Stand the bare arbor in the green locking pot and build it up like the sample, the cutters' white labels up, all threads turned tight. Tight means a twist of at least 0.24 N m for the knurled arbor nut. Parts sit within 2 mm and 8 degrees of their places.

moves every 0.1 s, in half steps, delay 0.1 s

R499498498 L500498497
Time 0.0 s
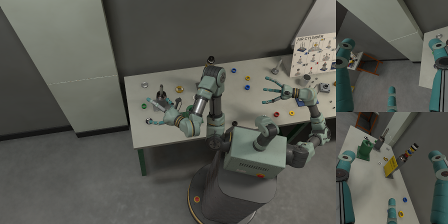C562 R652893500405519523522489597142t500418647i571541647m429541647e738927442 L490843441430533563571523567142t500582647i571459647m429459647e560807465

B498505506
B494517520
B488532538
B483542551
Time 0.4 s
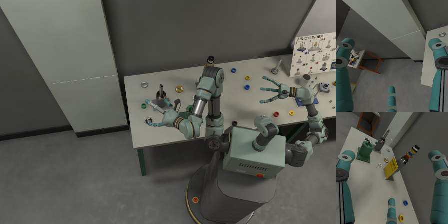C562 R642893501403518518516489598142t500418647i571541647m429541647e728927448 L484842433426532559567524571142t500582647i571459647m429459647e548807460

B481546556
L488502494 B483544552
B488534539
B494517521
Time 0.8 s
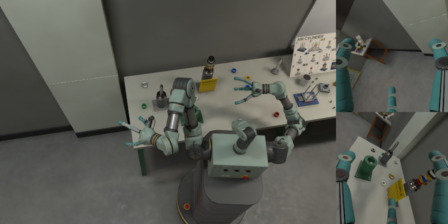C562 R601892498402520504501489599142t500418647i571541647m429541647e700927460 L454845408419534548556522580142t500582647i571459647m429459647e521807445

hold
hold
hold
R488494494
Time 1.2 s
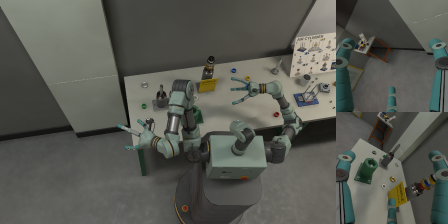C562 R605893499402518503501489599142t500418647i571541647m429541647e699927460 L459842408418532547555524580142t500582647i571459647m429459647e520807445

hold
hold
hold
hold
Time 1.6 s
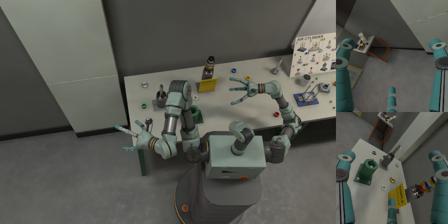C562 R601892498402519503500489599142t500418647i571541647m429541647e698927460 L455843406418533547555523580142t500582647i571459647m429459647e519807444

hold
hold
hold
L507502482485500496500t500494500i495503500m505503500
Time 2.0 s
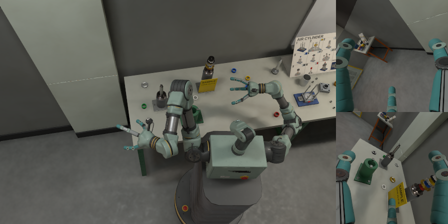C562 R603893499402519503500489599142t500418647i571541647m429541647e699927460 L457843407418533547555523580142t500582647i571459647m429459647e519807445

L518506470468500494500t500488500i489506500m511506500
L535506452447502489500t500489500i490506500m510506500
L549508442437504484500t500491500i491505500m509505500
L571504431423504477500t500494500i490506500m510506500
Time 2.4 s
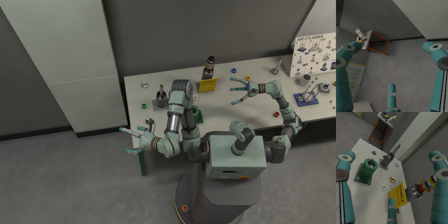C562 R602893499402519503500489599142t500418647i571541647m429541647e699927460 L462845399421550536558541570121t500569647i559466647m441466647e522807445

L592500426418504469500t500495500i490506500m510506500
L609490428416504460500t500495500i491505500m509505500
L620482437423502455500t500493500i490506500m510506500
L626474452432500451500t500492500i492505500m508505500
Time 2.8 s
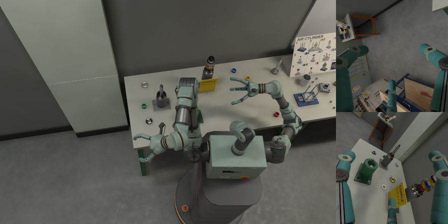C562 R602893499402519503500489599142t500418647i571541647m429541647e699927460 L481845386437577504571556542098t500561647i547473647m453473647e530809450

L632468468439498448500t500492500i496502500m504502500e561530547
L634464487448496446500t500491500i497501500m503501500
L636460503456494446500t500503500
L633460522464492447500t500495500i487508498m513508498
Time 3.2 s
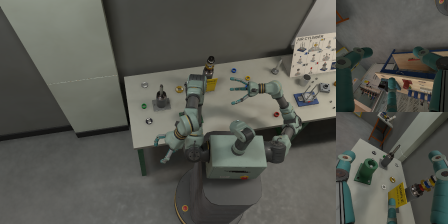C562 R603893499402519503500489599142t500418647i571541647m429541647e699927460 L507839382465590474587542526084t500553647i542475647m458475647e541815458

L627460538472490448500t500498500i500501500m501501500
L620464556479486451500t500496499
L613466571485484452500t500497499e547552540
L605472587490482455500i502498500e528556542
